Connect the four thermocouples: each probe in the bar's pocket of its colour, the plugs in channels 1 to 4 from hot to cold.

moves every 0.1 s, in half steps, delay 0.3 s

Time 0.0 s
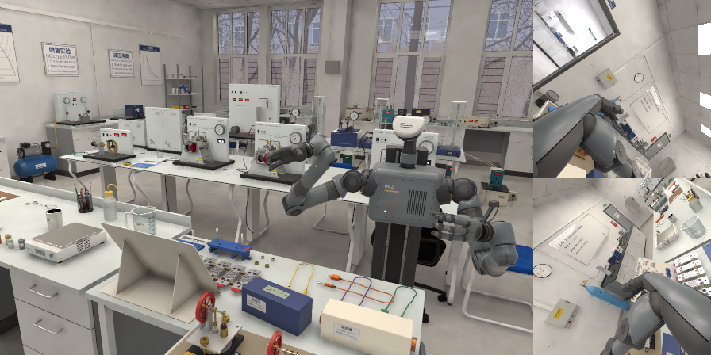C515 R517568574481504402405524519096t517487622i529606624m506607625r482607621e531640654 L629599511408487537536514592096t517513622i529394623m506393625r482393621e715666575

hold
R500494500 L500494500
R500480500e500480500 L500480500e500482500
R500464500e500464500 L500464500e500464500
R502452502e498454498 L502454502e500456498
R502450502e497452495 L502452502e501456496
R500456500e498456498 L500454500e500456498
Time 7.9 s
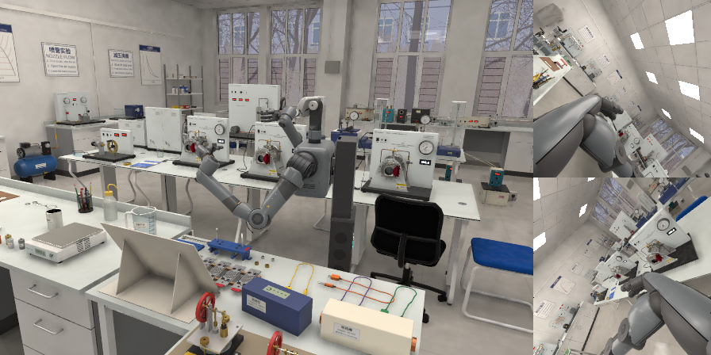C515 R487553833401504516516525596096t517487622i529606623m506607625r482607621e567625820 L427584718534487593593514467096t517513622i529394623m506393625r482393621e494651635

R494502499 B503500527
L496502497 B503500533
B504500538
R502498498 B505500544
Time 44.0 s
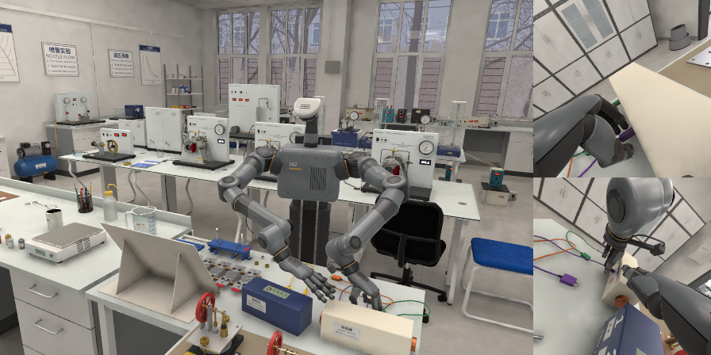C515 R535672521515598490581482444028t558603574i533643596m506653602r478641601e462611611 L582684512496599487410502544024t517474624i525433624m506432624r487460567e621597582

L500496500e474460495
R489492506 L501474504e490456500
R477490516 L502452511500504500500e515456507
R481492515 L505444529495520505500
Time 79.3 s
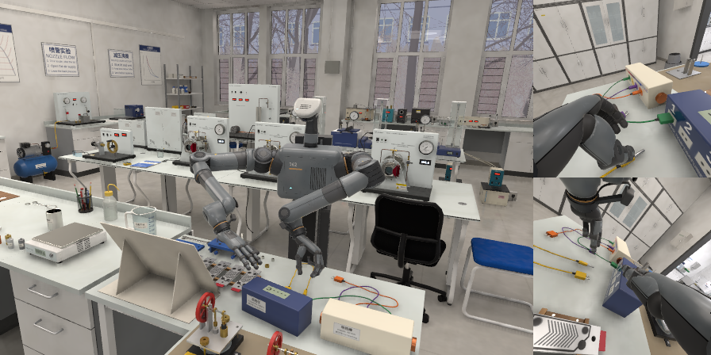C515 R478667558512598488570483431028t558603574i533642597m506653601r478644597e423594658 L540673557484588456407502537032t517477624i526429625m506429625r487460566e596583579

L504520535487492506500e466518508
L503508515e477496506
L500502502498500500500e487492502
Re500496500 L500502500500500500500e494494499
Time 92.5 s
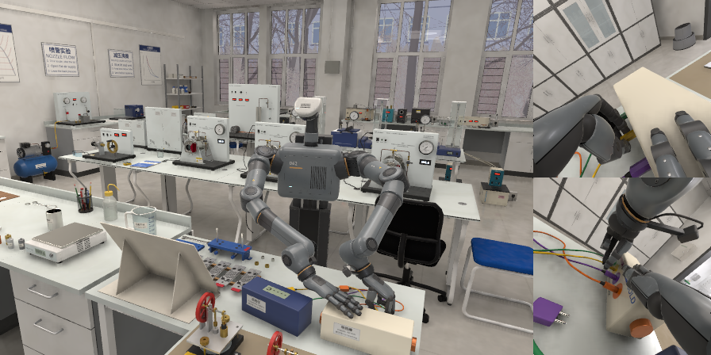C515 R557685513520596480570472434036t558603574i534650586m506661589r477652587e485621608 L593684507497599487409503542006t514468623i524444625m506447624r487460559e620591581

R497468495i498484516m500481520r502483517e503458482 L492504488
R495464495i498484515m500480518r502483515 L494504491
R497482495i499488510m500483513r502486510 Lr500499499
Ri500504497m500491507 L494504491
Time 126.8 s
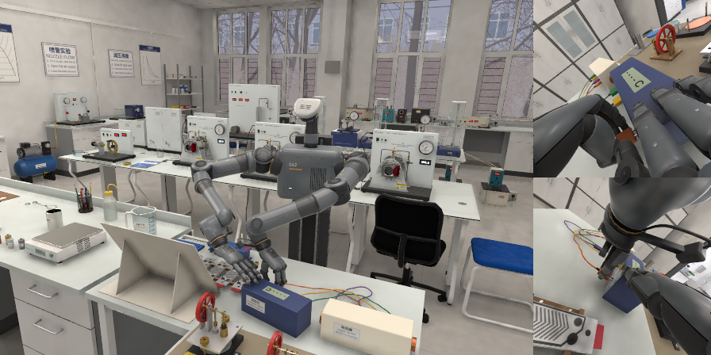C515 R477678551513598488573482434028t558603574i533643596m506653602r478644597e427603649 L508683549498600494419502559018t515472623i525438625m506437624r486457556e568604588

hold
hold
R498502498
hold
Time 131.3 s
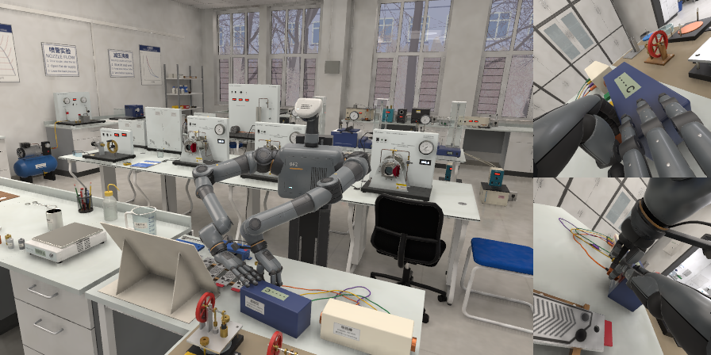C515 R478685551519596479569472434035t557603574i534649588m506660591r477650589e427610652 L504683544498600494420502560018t513472623i525438625m506437624r486457556e561605593

R500480502i498482519m500480521 L500502498500506500500
R500458500i498484515m500480519r502486514 L504502503500506500500
R498468498t499501500i499488510r501488510 L506500503
R498488498t500500501i499492506r500498501 L504500501
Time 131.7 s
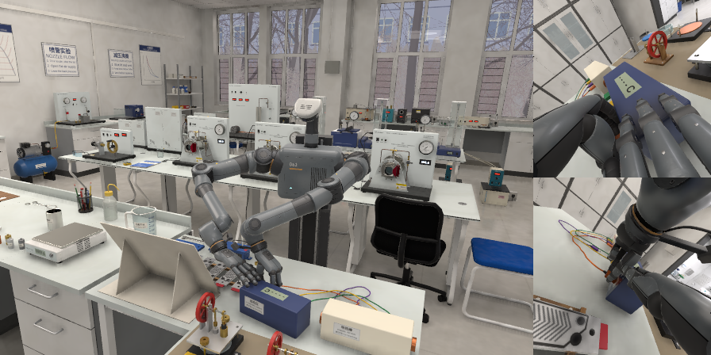C515 R478680550517597483571476434026t557603574i533639600m506651603r478641601e426605651 L504683544497600494421501561018t513472623i525438625m506438624r486457556e563604591

Rt500500501i501510492m500494504r499507494
R500502500i502514488m500499501r499510491 L504500501
Ri502513487m500501499r499509491
R500502500t501500500i501505494m500502498r499506493
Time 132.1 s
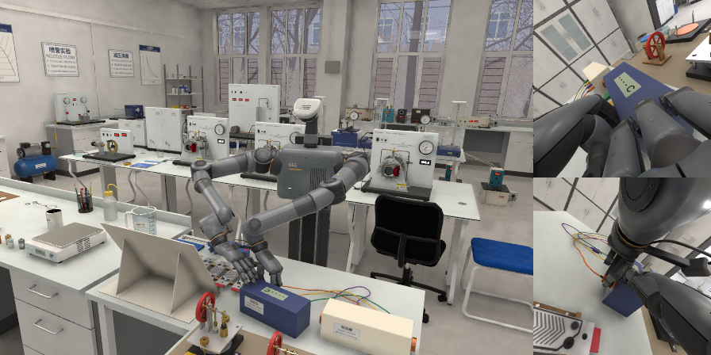C515 R477676550514598487573481434015t558603574i532630609m506641613r479634607e426602650 L504683544497600494422502562018t514472623i525438625m506438624r486457556e564604590

R498500502t502500500i500502497m500503498 Lt505467487i499518493m500515493
R483496515m500501499 Lt502488497i500506498m500505498
R464490532m500502498 Lt500501500i500499500m500499500
R446482551m500507493 Lt500501500i500498500
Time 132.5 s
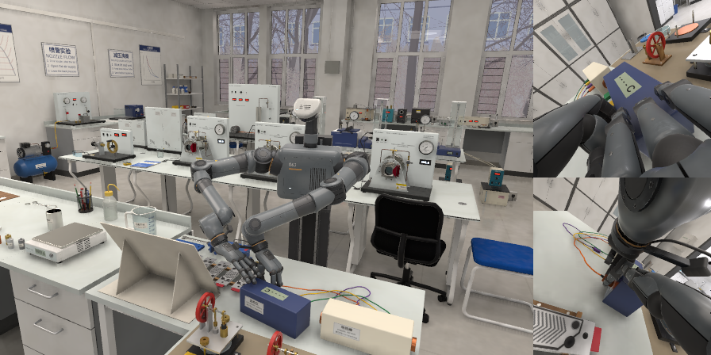C515 R477676551513598488573482434024t559603574i533642597m506643611r478644597e426602650 L504683544497600494422502562018t514473623i525438625m506438624r486457556e565604590

R434478563t499500500m500509492e483462562 L498500502t500501500i500498500m500498500
R432474563m500507493e487456561 Lt500501500i500498500m500498500
R437474558t498501500 L500496502t501504500i501494500m500494500r500501502
R449478548 L507476505t502506500i501490500m500490500r500501505
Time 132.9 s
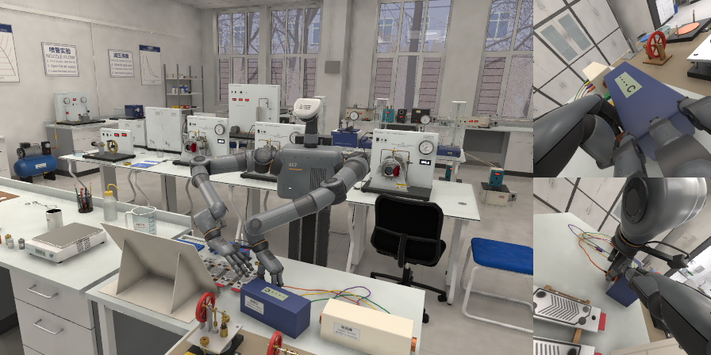C515 R466672561513598488573482434027t560603574i533642596m506650605r478644597e423596661 L504683544497600494422502562024t513476623i525436625m506436624r486457556e565604590

R461482536 L517452509498500502500t502504500m500493500r500501505
R480490521 L542444514491494506500t502501500i500496500m500497500r500501505
Rt501500500 L571446515484488511500i500501500r500501505e593466458
R500500498500500500500 L591464512481484513500t501499500r500501504
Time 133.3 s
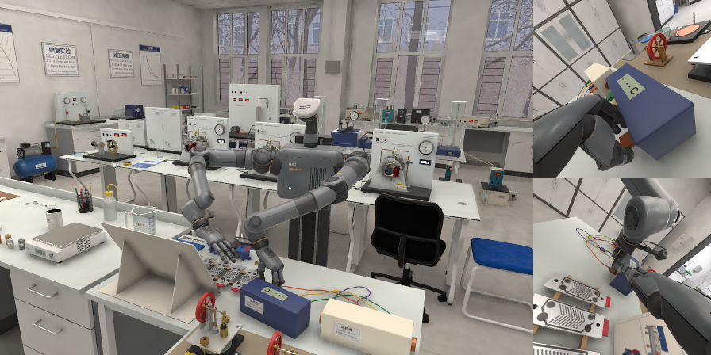C515 R455668570513598487573482434028t559603574i533643596m506653602r478644597e422590670 L505679545497600493422502562035t515480623i526428625m506428624r487458559e566602589

L598480509479482515500r500501503
L598494509477482516500r500501502
L598504509475482516500
R500500502t498501500 L598520509473482513500
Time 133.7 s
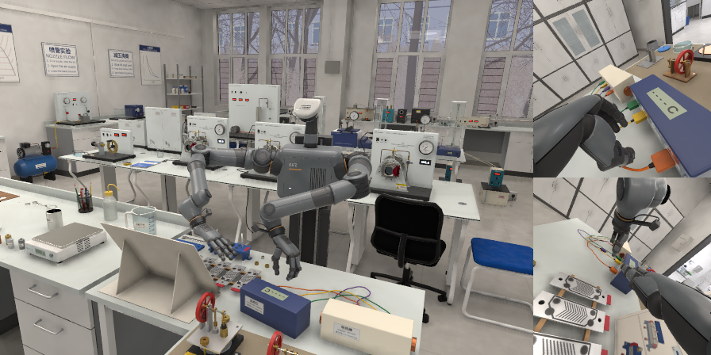C515 R453667572513598488573482434029t560602574i533643596m506653601r478644597e422589672 L523668548488597477416502553036t516480623i526428625m506427624r487459565e590593580

L598534508474482511500
L594542507474482511500
Rt500499500 L590544508474484510500
Rt501500500 L576540508478486508500
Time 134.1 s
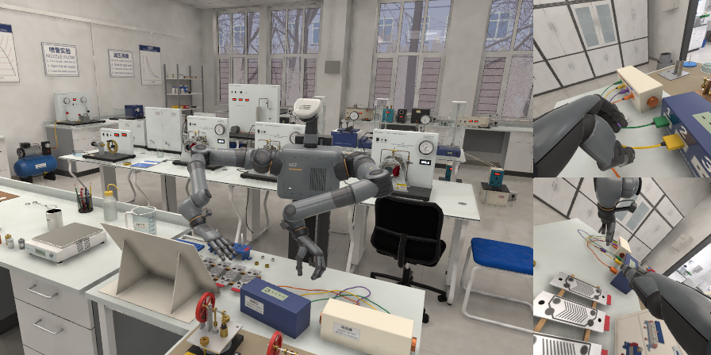C515 R453667572513598488573482434028t559603574i533643596m506653601r478644597e422588672 L545672549481588456409502542036t516479623i526428625m506427624r487460566e608593579

Rt499500500 L558530504484488507500
L532518502491494504500
L510506502
L502500500
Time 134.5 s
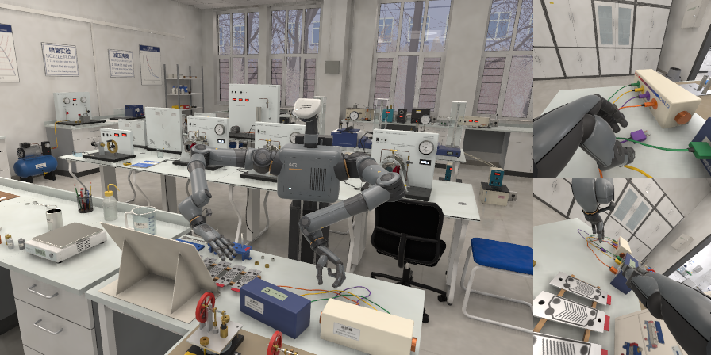C515 R453667572513598488573482434029t559603574i533643596m506653601r478644597e422588672 L560679550480578441405501533036t516479623i526428625m506427624r487460566e617595581

L500500500500498498500
hold
hold
L498502479519502493500
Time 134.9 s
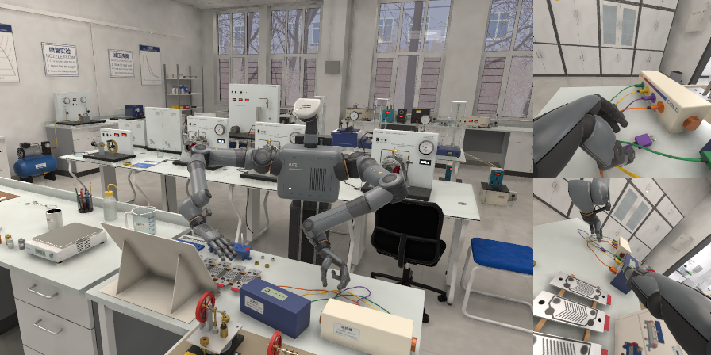C515 R453667572513598488573482434028t558603574i533643596m506653601r478644597e422588672 L563680550480577439405500531036t516479623i526428625m506427624r487460566e619597581

L494502456541502487500t500499500m500501500
L491502446551502485500
L490506443553504485500
L490506443551504485500
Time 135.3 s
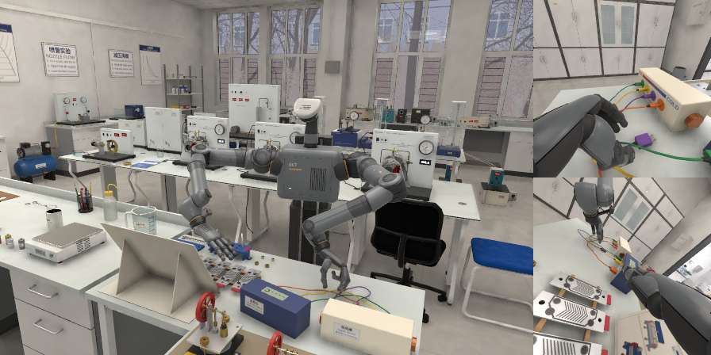C515 R453667572513598488573482434028t558603574i533643596m506653601r478644597e422588672 L563681547484583447405501531036t516479623i526428625m506427624r487460566e619596581

L491510448549504486500
L496528467532504492500
L500546488513502496500
L503544505
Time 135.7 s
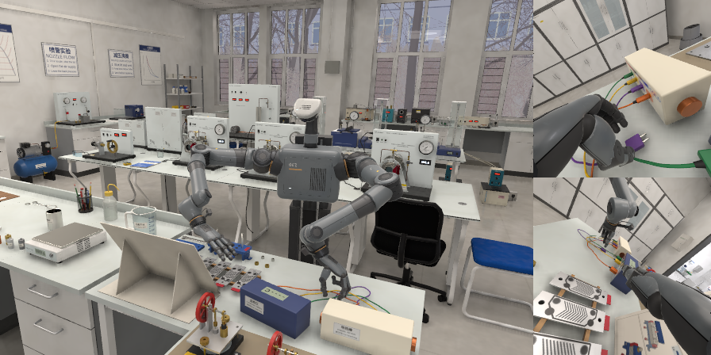C515 R453667572513598488573482434028t558603574i533643596m506653601r478644597e422588672 L561684535496599489406499533034t516479623i526428625m506428624r487460566e611596580

L502530513
L502516511
hold
hold
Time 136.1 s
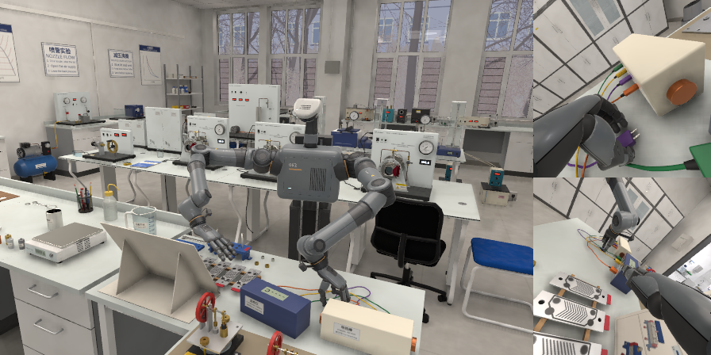C515 R453667572513598488573482434028t558603574i533643596m506653601r478644597e422588672 L561692535497600496406499534034t517479623i526428625m506428624r487460566e608602580

Lm500499501
R502500498 Lt500498500i500504499m500501501
R509502494 L501504504502500498500t500495500i499506500m500503501
R516504489500502500500 L501504506503500496500m500504501
R523506484500504500500 Lt500496500i500505500m500504500
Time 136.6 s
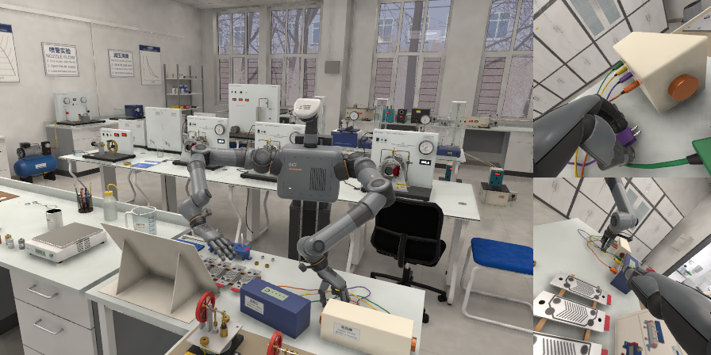C515 R453667572513598488573482434028t558603574i533643596m506653601r478644597e422589672 L561692535498600495406499534034t517479623i526428625m506429624r487460566e608602580

R530508479500504500500 Lt500496500i499506499m500504500
R537510474500504500500 Lt500496500i499506500m500504500
R540512471500506500500 Lt500501500i500501500m500504501
R539510473500506500500 Lt500499500i500502500m500500501
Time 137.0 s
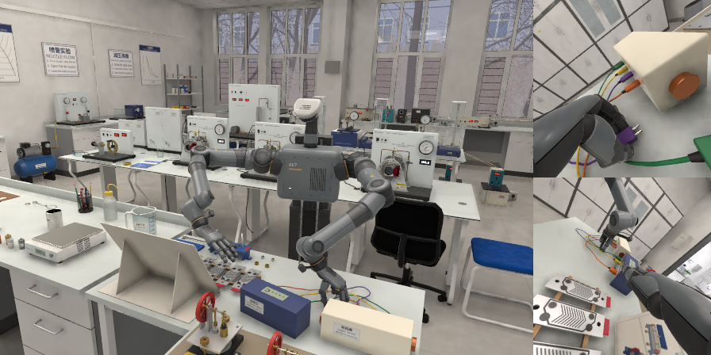C515 R457668569513598488572482433028t558603574i533643596m506653601r478644597e422591669 L561692536499600496406501534024t517474624i525434625m506433624r487460566e607602580

R539510475500504500500e501504472 L500500500t502482495i499510497m500507497r500500499
R533508477498504500500e505502472 L500480500t504465487i499518493m500514493r500500497
R528508481498504500500e504508480 L498452498500502500500t506455478i498524490m500520490e514478499
R523506484e503512484 L494424499r500500497
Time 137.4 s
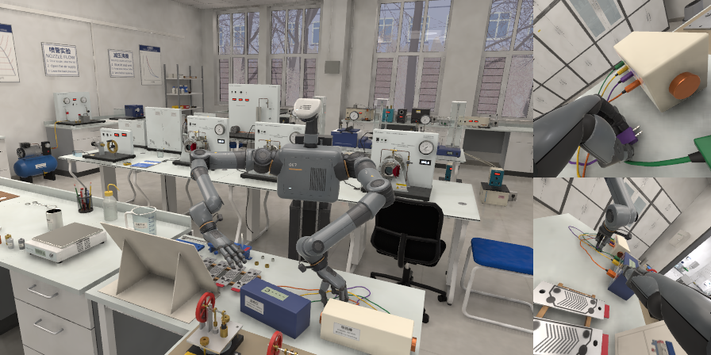C515 R465670564513598488570482430028t558603574i533643596m506653601r478644597e422594665 L561692536499600496406501534023t517475624i525436625m506436625r487460566e607602580

R518504489500502502500 L487410506500504500500r500500497
R511500494 L473408515500510500500t507458479r500500497
L466420520500512500500r500500497
L477452514
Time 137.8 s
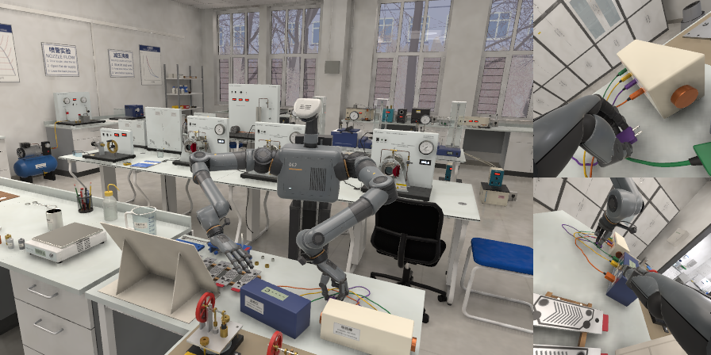C515 R471672559513598487568482429028t558603574i533643596m506653601r478644597e423595660 L560683536499600496406500535018t515471623i525437625m506436624r487460564e610597580

L491484504r500499497
R500502500
hold
Lr500499499
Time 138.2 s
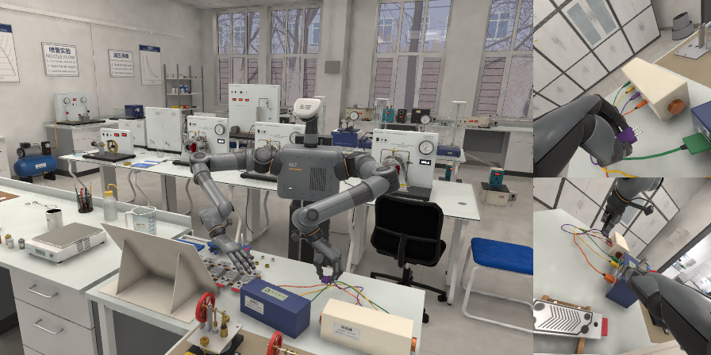C515 R473672559512598487567482428028t558603574i533643596m506653601r478644597e423595659 L555666539499600496409500541018t515471623i525437625m506436624r487460560e610588579

L500500502
hold
L500502502r500499499
L500502502
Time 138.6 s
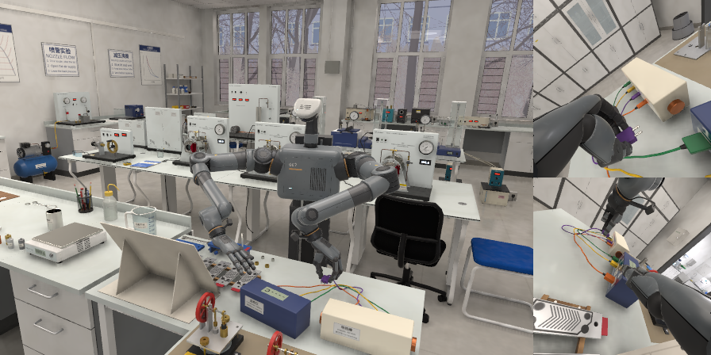C515 R473672559512598487568482428028t558603574i533643596m506653601r478644597e423595659 L555666539499600496409500540018t515471623i525437625m506436624r487459558e610588579

hold
hold
L466492522500512500500
L431488544500522500500
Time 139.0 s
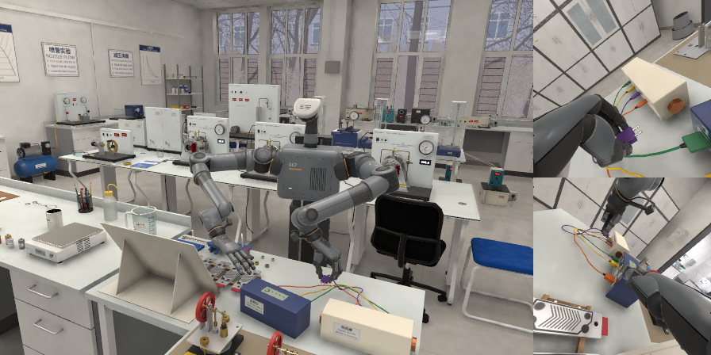C515 R473672559512598487568482428028t558603574i533643596m506653601r478644597e423595659 L555667539499600496409500540018t515471623i525437625m506436624r486457557e610589579

L418502550500522500500
L420524549500522500500
L430544538500520500500
L444556529500516500500
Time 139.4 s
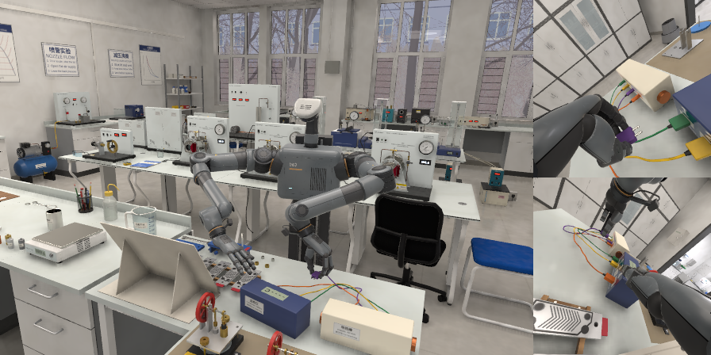C515 R473672559512598487568482428028t558603574i533643596m506653601r478644597e423595659 L545665545498600496413500550018t515471623i525437625m506436624r486457557e606588579

L458552521500510500500
L471542515500506500500
L484522507500504500500
L496508501
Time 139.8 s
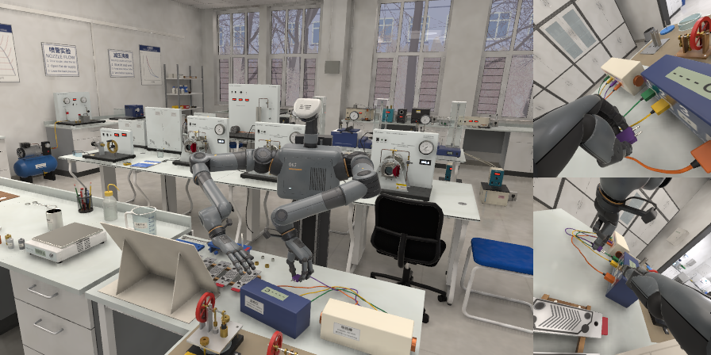C515 R473672559512598487568482428028t558603574i533643596m506653601r478644597e423595659 L529677553498600497421501562018t515471623i525437625m506436624r486457556e591595580

L500502500
hold
hold
hold
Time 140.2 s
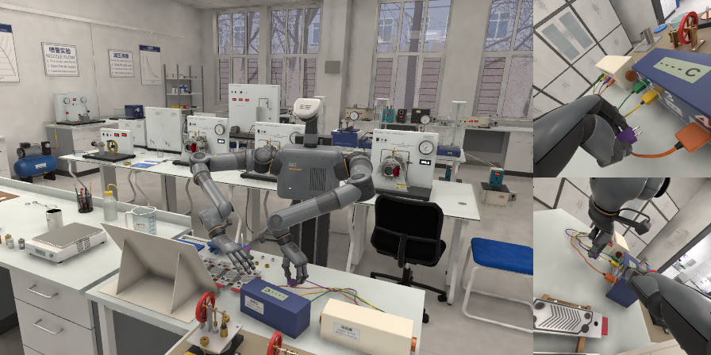C515 R473672559512598487568482428028t558603574i533643596m506653601r478644597e423595659 L527680554498600497422501563018t515471623i525437625m506436624r486457556e589597580

hold
hold
L500498498
hold
L500498500
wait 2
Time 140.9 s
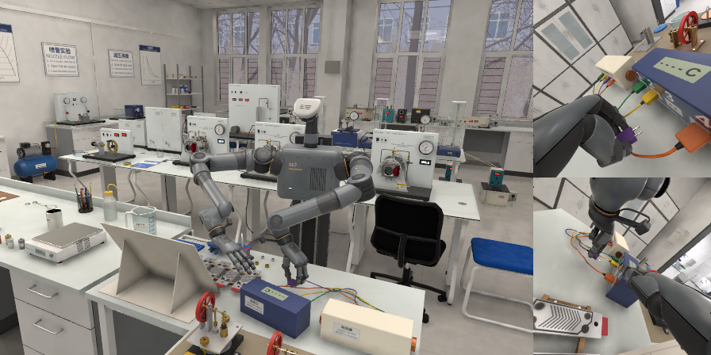C515 R473672559512598487568482428028t558603574i533643596m506653601r478644597e423595659 L527680554498600497422501563018t515471623i525437625m506436624r486457556e589597580

R503500496 L490504486500498500500
R506502491 L481506472500494500500
R507506485 L473508467500492500500
R509508483 L472510464498492500500
R511508482 L473510467498492500500
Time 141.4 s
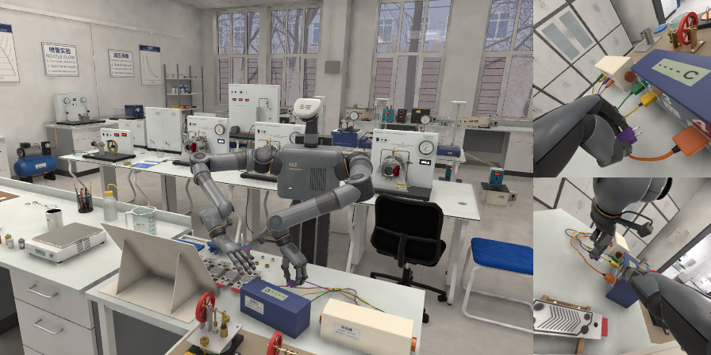C515 R473672558512598487568482428028t558603574i533643596m506653601r478644597e423596659 L526680552498600497422501562018t515471623i525437625m506436624r486457556e588597580

R513508482 L477506471498494502500
R513508482 L482502476498496502500
R513508482 L489500484
R511510486 L492500488
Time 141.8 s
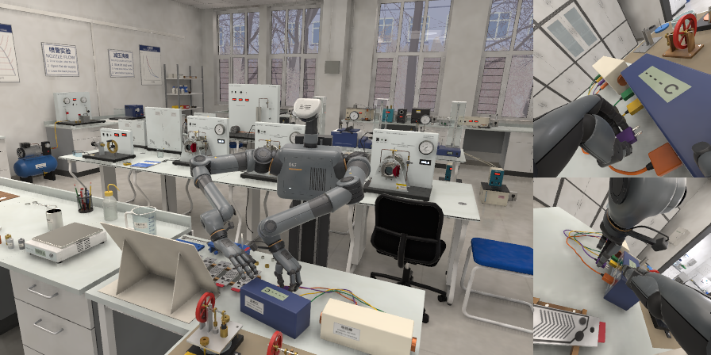C515 R475674554512598487567482428028t558603574i533643596m506653601r478644597e424598655 L520682545499600497418501557018t515471623i525437625m506436624r486457556e580600583

R508510489 L492500488
R506510491 L494498491
R505510493 L493498493
R505508497 L495500495
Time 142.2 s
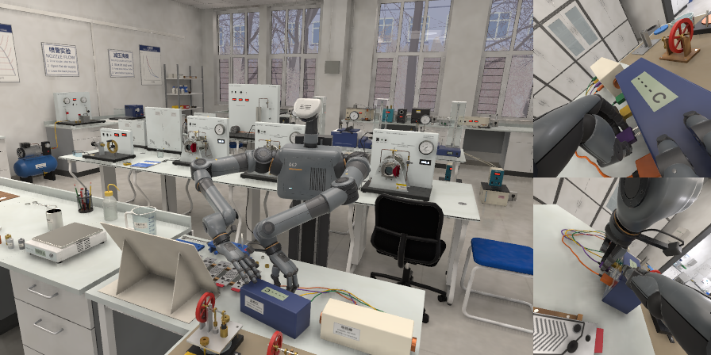C515 R478677551512598487568482428028t558603574i533643596m506653601r478644597e426601651 L517683541499600496417501556018t515471623i525437625m506436624r486457556e574602585

R505506497 L495500493
R502504498 L495500493
L495498495
hold
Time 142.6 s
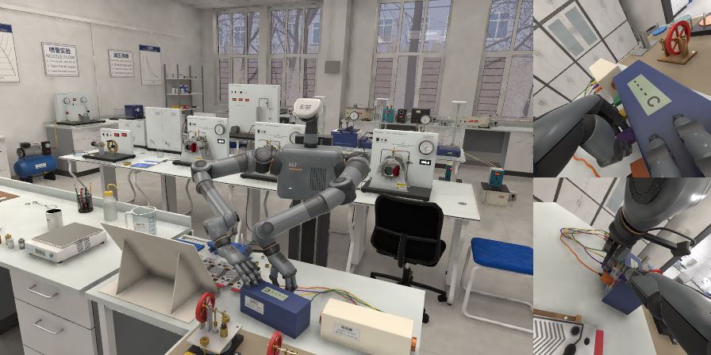C515 R479678549512598487568482428028t558603574i533643596m506653601r478644597e427603649 L516683539499600496417501556018t515471623i525437625m506436624r486457556e572602586

L498500498
Rm500499501 L498500498
hold
R500504500
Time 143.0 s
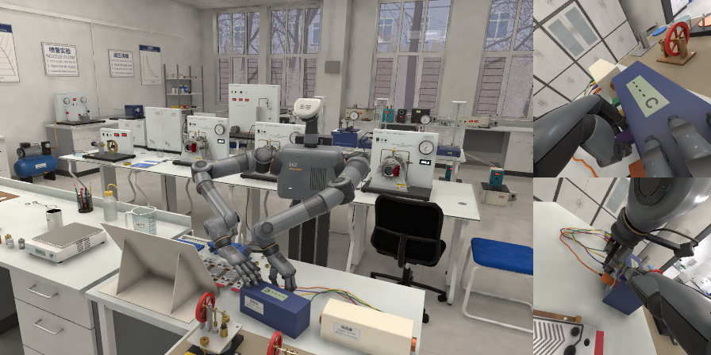C515 R479679549512598487567482428028t558603574i533643596m506654601r478644597e427603649 L516683539499600496417501556018t514471623i525437625m506436624r486457556e572602586

R497526504
R494550509
R494566513m500496504 L495500495500496500500
R493576517i500497505m500495506r500498502 L490502488500492500500
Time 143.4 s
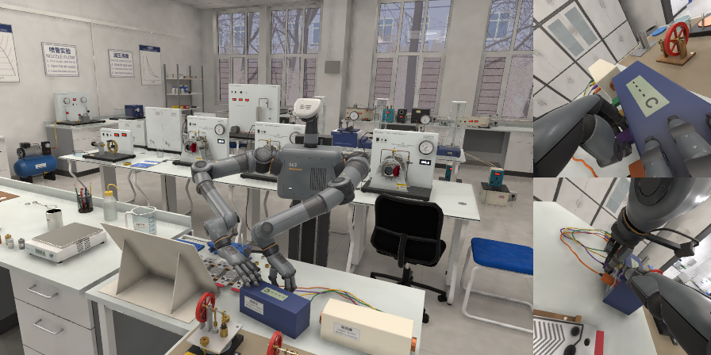C515 R479680549512598486567481429030t558603574i533643595m506656598r478645596e427604649 L516682538499600496417501556018t515471623i525437625m506436624r486457556e572602586

R494568519i499494509m500491512r500496505 L485502483
R496556520m500487517r501493510 L483502481
R496550522i498488517m500485520r501491513 L481500480500500502500
R498548524i499489515m500485520r501490515 L481498480500500502500t510459479m500521490
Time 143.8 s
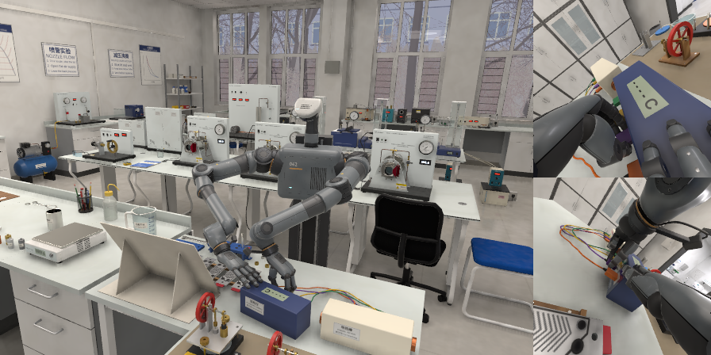C515 R479685549516597479566474429038t558603574i535652584m506663587r477652585e427608650 L515682538499600496415502553018t515471623i525437625m506436624r486457556e569603587

R497550526i498485519m500483522 L477500482
R495550528i498487516m500482523r501488516 L475498483
Ri498487516m500481523r502486518 L476498486t509459480
R495550526i498487516m500481523r502484518
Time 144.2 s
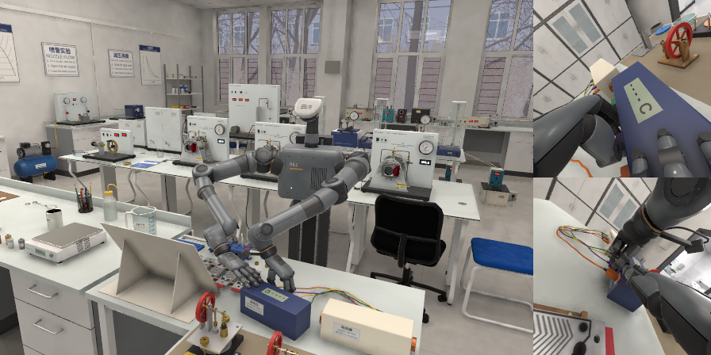C515 R480685549517596478564472428037t558603574i534651584m506662588r477652586e427608651 L514683535500600496414501552018t513470623i525437625m506434624r486457556e565604590

R494534521520490514500i498486517m500480523r502484519e502488486 L483498495498504502500
R494510513i498485517m500479523r502483519 L487498502
R495480507i498485516m500480521r502483517 L493498507500506502500
R497458504i498484516m500479520r502484515 L498498512502506502500
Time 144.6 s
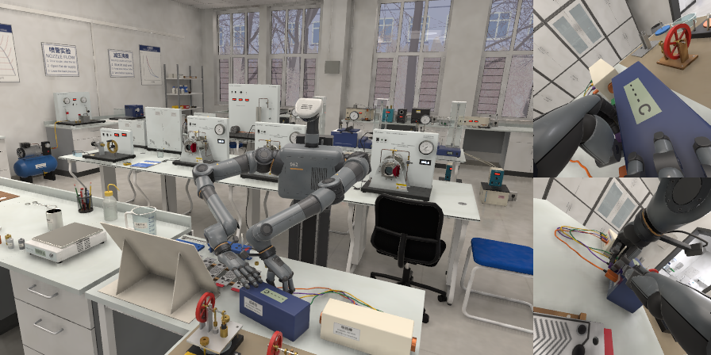C515 R480684549517596478563472427035t558603574i534648588m506660592r477650590e427608651 L513683534500600496414502551018t511469622i525436625m506434625r486457556e562605592

R498468502i498486512m500482515 L498498512
Ri500498502m500487509r501493506
R500498500i501509492r499506495 L498498510
R500502502i501512490m500497502r499509493 L499498508
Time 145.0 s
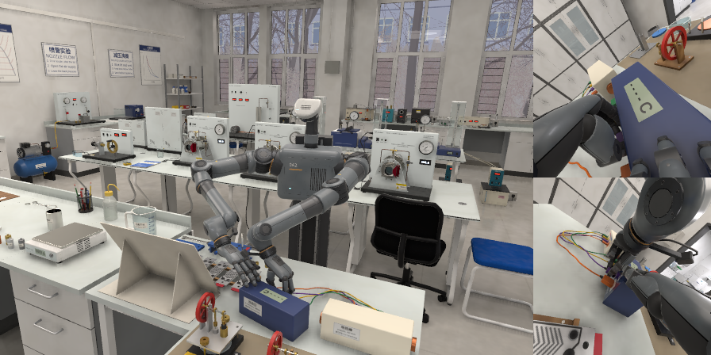C515 R479677549514598485566479428018t558603574i532632606m506644611r479633607e426603651 L513683534499600495416502554018t513470623i525436625m506434625r486457556e566604589

R500504502i501509492m500495505r499510491 L499498506
R500504502i501505495m500502499r499508492
Rm500503498 L499500504
Rm500505496
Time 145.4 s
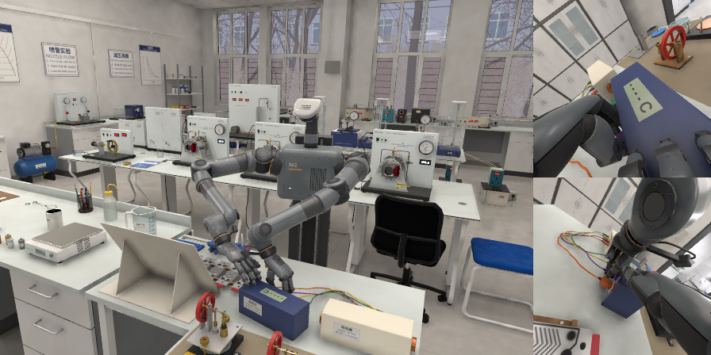C515 R479675549513598486567481428020t558603574i533639601m506640613r479638604e426602650 L513683535499600496416501555018t514470623i525436625m506434625r486457556e567603588

R500502502m500505496 Lt505467486i498519493m500517493
R485496518m500505496 Lt502486496i499508498m500507498
R467488537i500500499m500505495 Lt500501500i500499500m500499500
R452472552m500506494 L500498502
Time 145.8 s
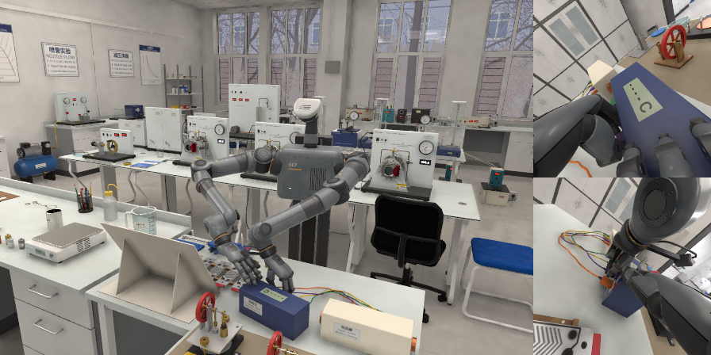C515 R479676549512598486567482428024t558603574i533642597m506644610r478644598e426602650 L513683535499600496416501555018t514470623i525436625m506434625r486457556e567603588

R442456561m500505495 L499496504t500501500i500498500m500498500
R449442558m500503496 L503478507t500501500i500498500m500498500
R459432546 L508452512t500505500i500495500m500496500r500500501
R472434532m500502497 L518432526495500505500t502508500i501493499m500492499r500501505
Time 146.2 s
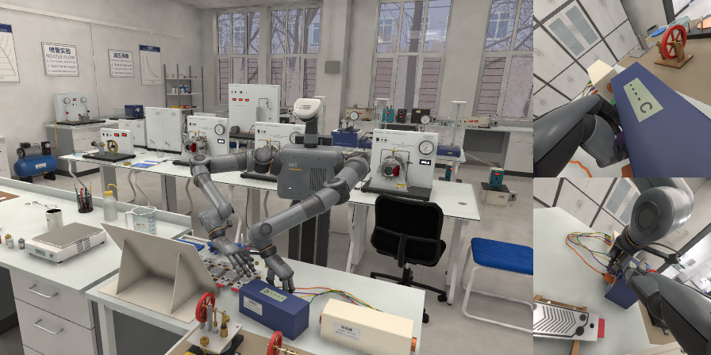C515 R470670559512598486567482428028t558603574i533642596m506652603r478644597e423595661 L513682536499600496416501555023t514473623i525434625m506432625r486457556e568603588

R484446521m500503497 L530424538488500508500t502506500i501495499m500495499r500503506
R492468511 L540428550483500513500t502503500m500499499r500502507e589450469
R498488502 L545440557479500516500t502500500m500502500r500501505e589462477
Rm500501498 L541454552481498515500r500500504e569464488
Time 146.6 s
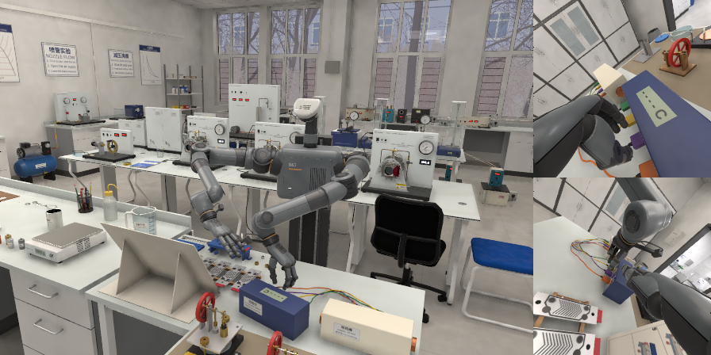C515 R463657567512598487567482428028t558603574i533642596m506652603r478644597e422585672 L517669541495599491416501555036t515479623i526428625m506425624r487459561e579593582

Rm500500499e501494496 L531466540486498512500e548474494
Rm500499501 L516482523491500504500
Rm500499501 L505494507
hold
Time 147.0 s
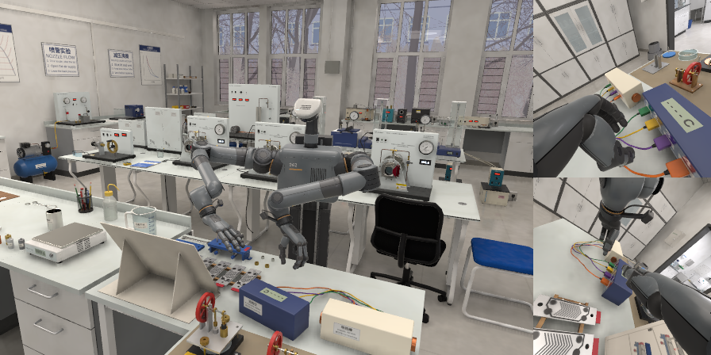C515 R463655568512598487567483428029t558603574i533642596m506654600r478644597e422584672 L525657551484596476416499555035t517479623i526427624m506427624r487460566e595586579

hold
hold
hold
hold
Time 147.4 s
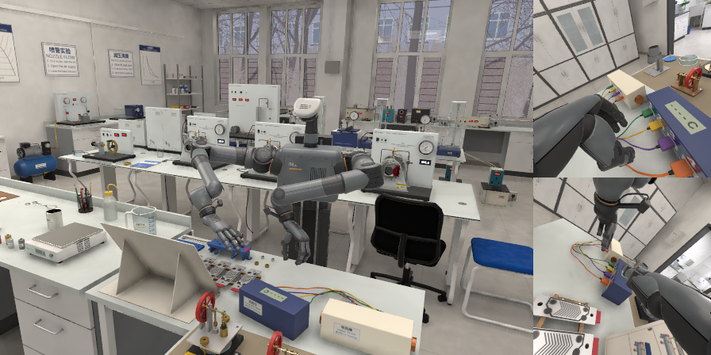C515 R462656567512598487567482428028t558603574i533642596m506653602r478644597e422583672 L525657552484595475416500555035t517479623i526427624m506427624r487460566e596585579

R502498500
hold
hold
hold
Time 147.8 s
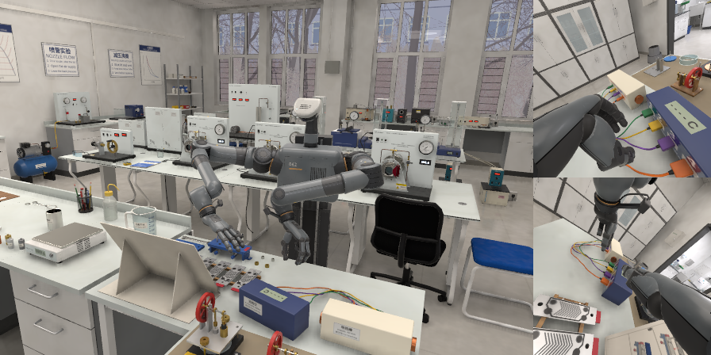C515 R462655568512598487567483428028t558603574i533642596m506653602r478644597e422583672 L526657552484596475416500555035t517479623i526427624m506427624r487460566e596585579

hold
hold
hold
hold
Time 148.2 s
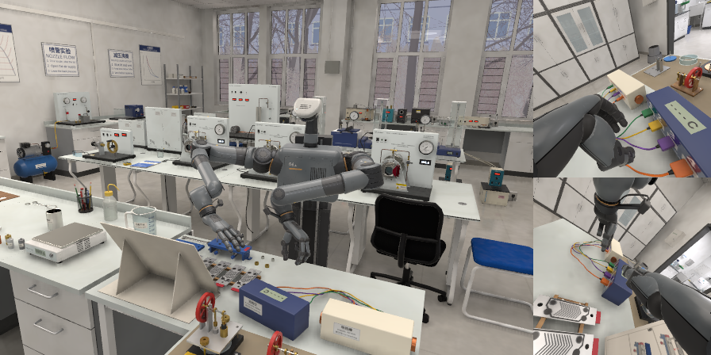C515 R463655567512598487567482428028t558603574i533642596m506653602r478644597e422583672 L525657552484596475416500555035t517479623i526427624m506427624r487460566e596585579

hold
